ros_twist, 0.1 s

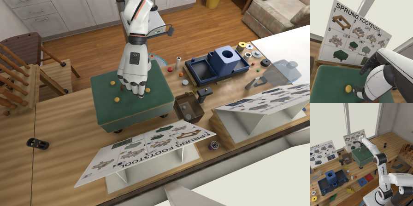R 783 -165 279, 0 -1 -100, 88 -48 0, 24, tips 22 35 176, 22 98 178, 9 62 105, -14 57 93, -30 55 84. Base. Camera 1123 -218 798, -44 13 -89, 33 94 -2

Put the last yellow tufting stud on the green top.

twist: {linear: {x: -0.206, y: -0.093, z: 0.067}, angular: {x: -0.03, y: -0.04, z: 0.23}}
gripper: {position: 0.025}
thumb: {thumb_x: 0.000, thumb_y: 0.000, thumb_z: 0.000}
index: {index_x: 0.000, index_y: 0.000, index_z: 0.000}
middle: {middle_x: 0.000, middle_y: 0.000, middle_z: 0.000}
ring: {ring_x: 0.000, ring_y: 0.000, ring_z: 0.000}
little: {little_x: 0.000, little_y: 0.000, little_z: 0.000}
cmd_vel: {linear: {x: 0.000, y: 0.000}, angular: {z: 0.00}}
